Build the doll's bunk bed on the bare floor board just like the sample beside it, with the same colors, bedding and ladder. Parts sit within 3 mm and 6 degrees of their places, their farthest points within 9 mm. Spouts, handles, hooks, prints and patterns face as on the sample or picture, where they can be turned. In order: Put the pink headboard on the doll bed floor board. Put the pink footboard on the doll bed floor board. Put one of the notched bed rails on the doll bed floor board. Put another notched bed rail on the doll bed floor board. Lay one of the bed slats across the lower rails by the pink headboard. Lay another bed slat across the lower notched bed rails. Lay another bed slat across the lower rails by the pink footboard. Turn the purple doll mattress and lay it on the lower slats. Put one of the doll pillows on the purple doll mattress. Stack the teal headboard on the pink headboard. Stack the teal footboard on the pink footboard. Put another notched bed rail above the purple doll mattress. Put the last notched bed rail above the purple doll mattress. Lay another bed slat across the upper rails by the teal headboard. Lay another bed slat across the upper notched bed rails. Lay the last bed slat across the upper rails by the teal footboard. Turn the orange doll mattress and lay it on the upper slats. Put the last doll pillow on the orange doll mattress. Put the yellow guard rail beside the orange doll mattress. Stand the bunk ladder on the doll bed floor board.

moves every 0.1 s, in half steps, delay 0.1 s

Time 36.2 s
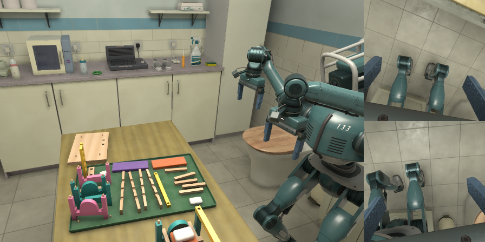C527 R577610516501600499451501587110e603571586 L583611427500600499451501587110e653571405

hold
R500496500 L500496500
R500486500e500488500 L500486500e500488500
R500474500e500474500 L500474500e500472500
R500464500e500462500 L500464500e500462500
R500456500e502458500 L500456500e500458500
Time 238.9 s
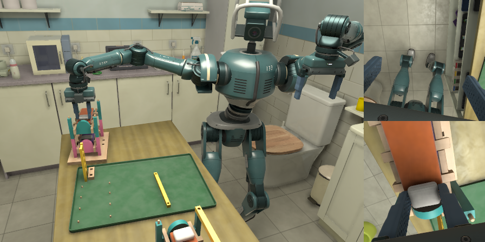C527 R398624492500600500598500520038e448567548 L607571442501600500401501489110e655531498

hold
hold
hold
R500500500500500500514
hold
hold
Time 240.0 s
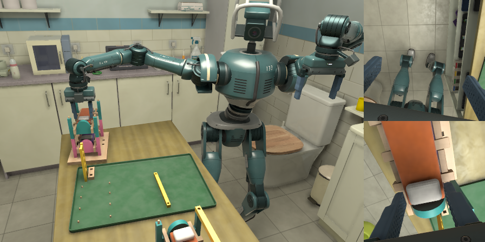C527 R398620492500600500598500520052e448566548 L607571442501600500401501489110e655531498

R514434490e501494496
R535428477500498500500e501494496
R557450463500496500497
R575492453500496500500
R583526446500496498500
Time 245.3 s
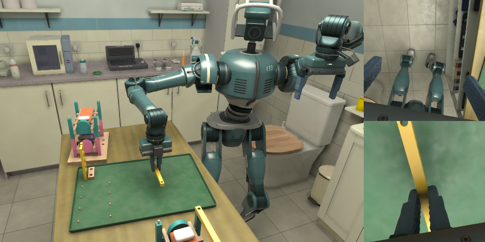C527 R476647448501600500594499534012e449591518 L607571442501600500401501489110e655531498

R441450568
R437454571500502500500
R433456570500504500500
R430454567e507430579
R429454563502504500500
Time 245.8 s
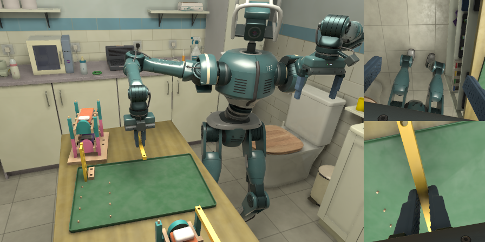C527 R458634467501600499595500531013e447568541 L607571442501600500401501489110e655531498

R429454561
R426454558500504500500
R423454554500504500500
R420456553
R419456549502504501500
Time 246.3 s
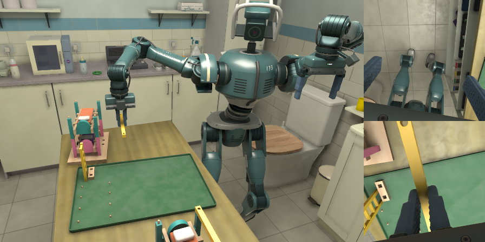C527 R437621482501600499596499528012e451558556 L607571443501600500401501489110e655531498

R417454545
R416454542500504500500
R415456540e501504504
R414456536500504502500e496506493
R411456532
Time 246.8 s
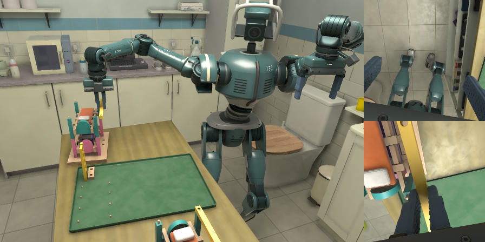C527 R413608494501600499597499524012e452557558 L607571442501600500401501489110e655531498

R410460529500504502500
R410468527
R409480525500502502500
R417506521500502502500
R432532515500504502500
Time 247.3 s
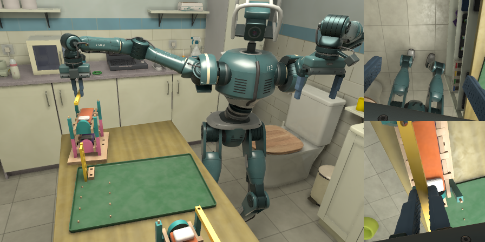C527 R389602501500600499598500522012e449560545 L607571442501600500401501489110e655531498

R455544509
R478542501
R491530498
R498520499
R500510500
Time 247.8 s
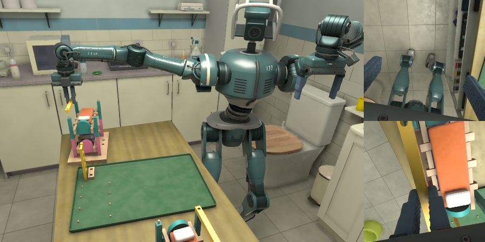C527 R382611502499600499598501521012e447566540 L607571442501600500401501489110e655531498

hold
hold
hold
R502508500501500498500
R502516500
R500518500
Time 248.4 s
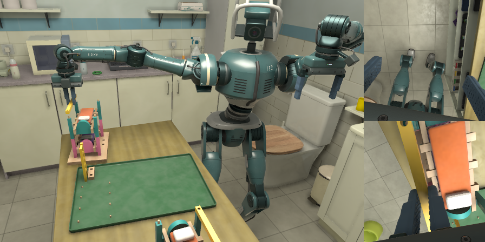C527 R383613502500600500598500521012e447566540 L607571442501600500401501489110e655531498

R500514500
R500512500
R500514500
R500516500
R500518500
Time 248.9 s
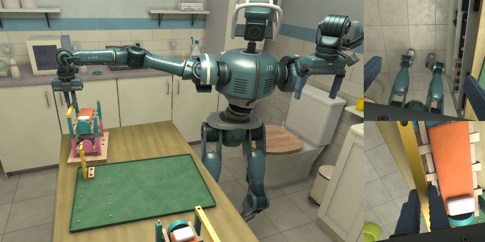C527 R382617503500600500598500520012e447567541 L607571443501600500401501489110e655531498

R500520500
R500518498
R501516498
hold
R501510498
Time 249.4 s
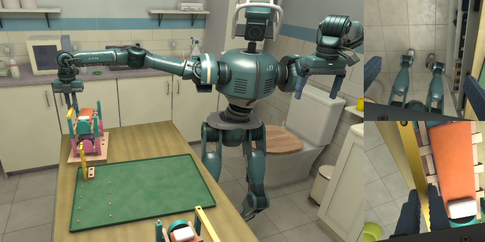C527 R382618503499600499598501520012e447567541 L607571443501600500401501489110e655531498

R501504498
hold
hold
hold
R500512498
R500522498
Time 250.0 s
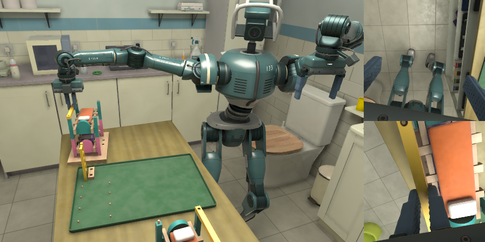C527 R382618503500600500598500520012e447567541 L607571443501600500401501489110e655531498

R500528498
R501532498
R501534496
hold
R501526496
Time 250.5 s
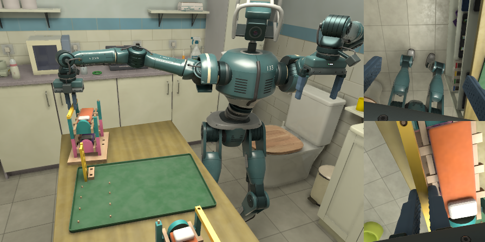C527 R382618503499600499598502520012e447567541 L607571443500600500401500489110e655531498

R501518496
R501512496
R501506498
R500504498
hold
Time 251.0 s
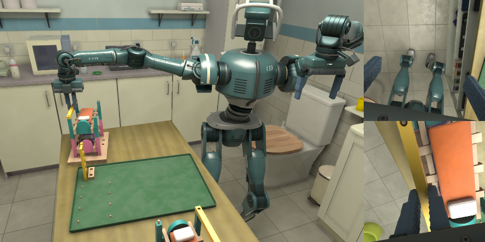C527 R382618503500600500598500520012e447567541 L607571443501600500401501489110e655531498

hold
R502504500502498500510
R502504500502498500508
R500504500
hold
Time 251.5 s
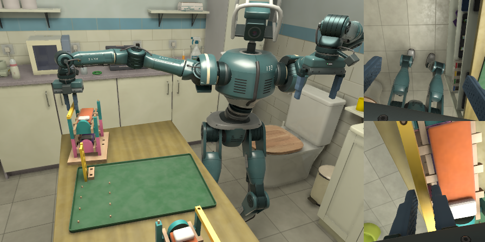C527 R383618502500600500598500521020e447567541 L607571442501600500401501489110e655531498

R500498500
R500488500
R501478498500500500503
R505466488500490500500
R512460472500476500513
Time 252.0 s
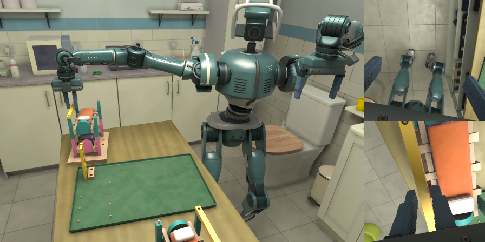C527 R383613501500600500597500524023e447566539 L607571443501600500401501489110e655531498

R527476444500450500500e502502483
R541494418500426500511e498510476
R547504406498414500500e497514470
R547506406500414498511
R542504420500426498500
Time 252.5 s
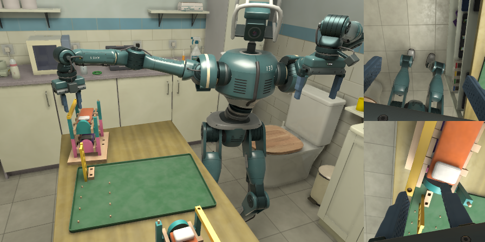C527 R395611478500600501555499583053e447568531 L607571442501600500401501489110e655531498

R533506434498440500500
R528502439498446500510
R531504435498442499500e516464457
R537508425498434499500e524456447
R537518425498432500505e523470443
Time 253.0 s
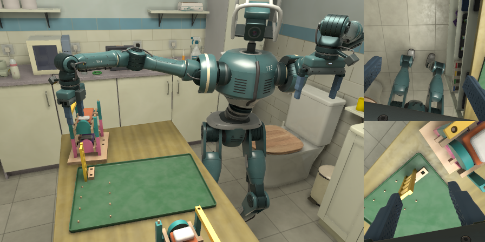C527 R404613459500600500499500600067e451562520 L607571442501600500401501489110e655531498

R533534434500440500500e518494450
R523540453500458500500
R511534477498480500500
R504522491498492500500
hold
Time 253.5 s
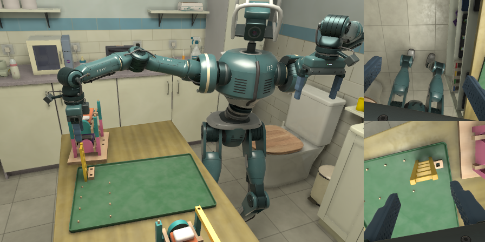C527 R409621451499600500472500596068e453563512 L607571442501600500401501489110e655531498

hold
hold
R499510502500502500497
R499522502500502498489
R500538502
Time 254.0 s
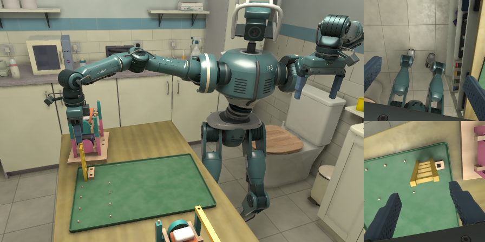C527 R409623451500600499473501596057e453564512 L607571442501600500401501489110e655531498

R500548500
R498544500
R500532500
R500524500
R500518500
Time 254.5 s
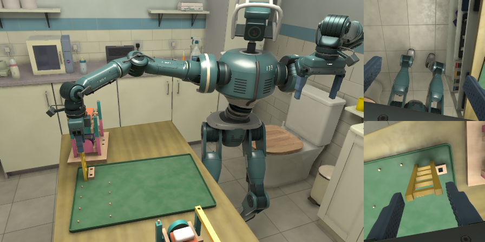C527 R409634451500600499473501596057e452567512 L607571442501600500401501489110e655531498

hold
R500502500
hold
hold
R500500500500500500460
R500500500500500500460
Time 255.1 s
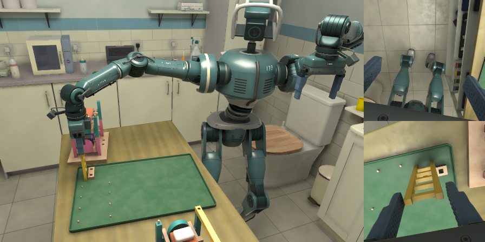C527 R409635451500600499473501596049e452568511 L607571442501600500401501489110e655531498

R500500500500500500460
R500500500500500500490
R500500500500500500490
R500500500500500500490
R500494500
R500484500
R500468500
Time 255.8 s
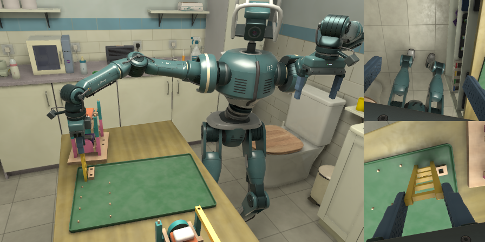C527 R409634451500600499473501596046e452567512 L607571442501600500401501489110e655531498

R500454500
R510452506
R523456519502502500500e488494542
R531462527e481508558
R534478529e481516558
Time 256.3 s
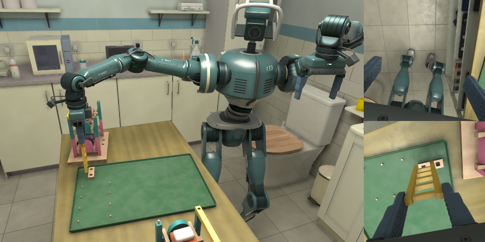C527 R412622453500600500474500597046e450565520 L607571442501600500401501489110e655531498

R533492527e488506550
R535498526500502500500e493496547
R536496528
R537496542
R538498561
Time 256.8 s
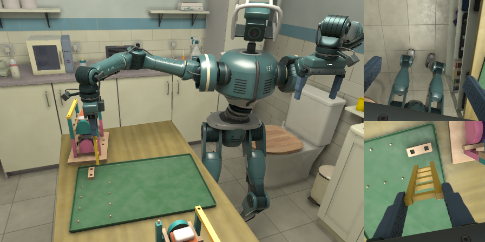C527 R422620461500600499475501597046e449562534 L607571442501600500401501489110e655531498

R531502577500502500500
R516504589501504498500
R499502595501504498500
R484502595
R478502594500502500500
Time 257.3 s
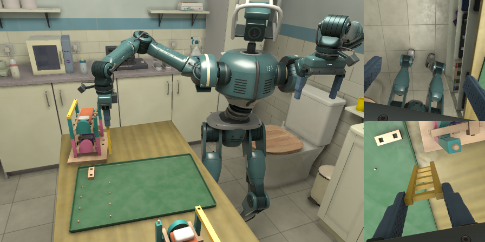C527 R426621485501600499477501597046e455550555 L607571442501600500401501489110e655531498

R475502591502504500500
R473504583
R469506567
R465508552
R464510538
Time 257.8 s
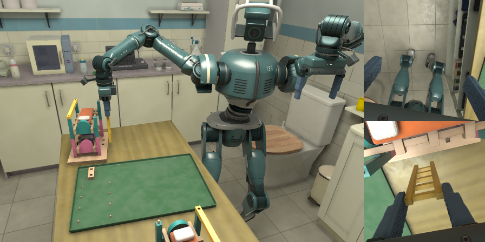C527 R418622508501600500479501598046e460548567 L607571443501600500401501489110e655531498

R466512527
R470510520
R473508517
R477508514
R483506508
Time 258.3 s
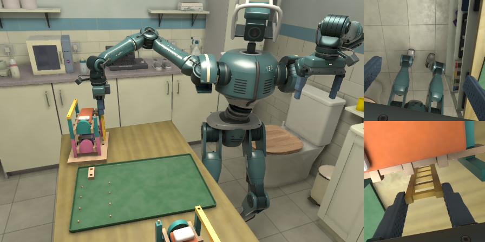C527 R410625513501600500479500598046e458551567 L607571442501600500401501489110e655531498

R492502502
hold
hold
hold
R500508500498502500500
R500516502
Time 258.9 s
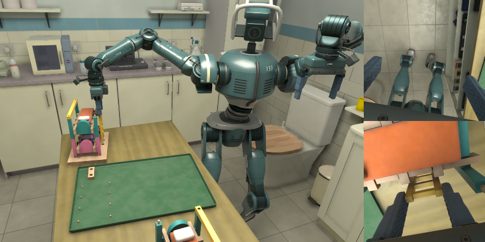C527 R409626514500600500479500598046e458551567 L607571442501600500401501489110e655531498

R500518502
R500518500
R502516500
R502514500
R500514500
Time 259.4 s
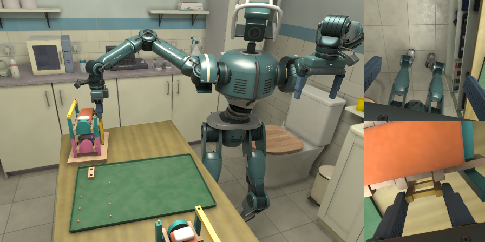C527 R409630514500600499480501598046e457552567 L607571442501600500401501489110e655531498

R500516500
R500514500
R500510500
R500506500
hold
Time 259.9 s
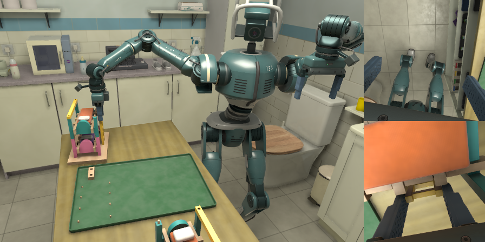C527 R409633514500600499480501598046e457553566 L607571442501600500401501489110e655531498

R498504500
R498502500
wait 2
R500500500
R500500500500500500519
hold
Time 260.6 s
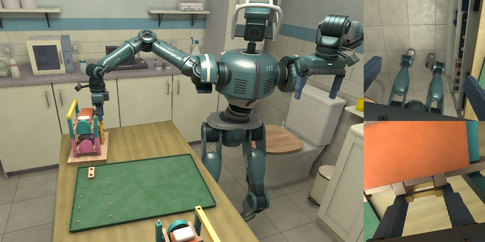C527 R409633514501600499480501598054e457553567 L607571442501600500401501489110e655531498

hold
hold
hold
hold
R500488500
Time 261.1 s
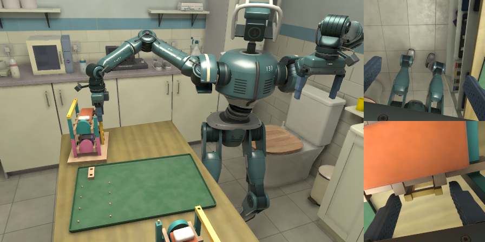C527 R409633514501600499480501598065e457553567 L607571442501600500401501489110e655531498

R500474500
R502460501
R507446502500500500512
R526434506
R546426509500500500525
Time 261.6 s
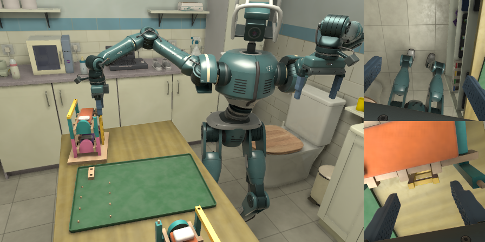C527 R411621515500600499480501598077e461548569 L607571442501600500401501489110e655531498

R565426513
R576434514500500500520e540486552
R572446515e527516557
R559456514500500498508e516528548
R542470510e512520530
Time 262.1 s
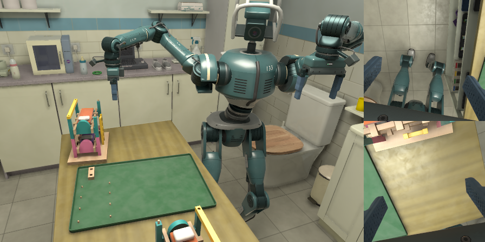C527 R430603519500600499480501598110e470546583 L607571443501600500401501489110e655531498

R526482506e508508515
R513494501e503502505
Re500502502
R500500500
hold
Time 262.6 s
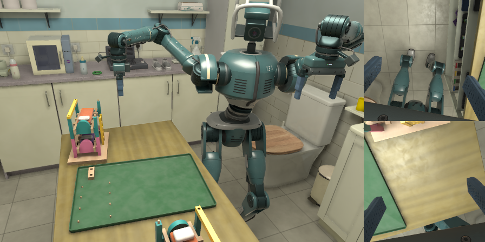C527 R433601519501600499480501598110e471548585 L607571442501600500401501489110e655531498

hold
hold
hold
hold
hold
hold
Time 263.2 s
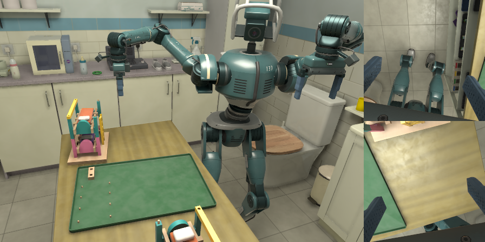C527 R433601519501600499480501598110e471548585 L607571442501600500401501489110e655531498

hold
hold
hold
hold
hold
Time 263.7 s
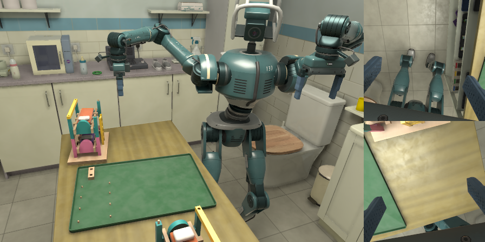C527 R433601519501600499480501598110e471548585 L607571442501600500401501489110e655531498

done
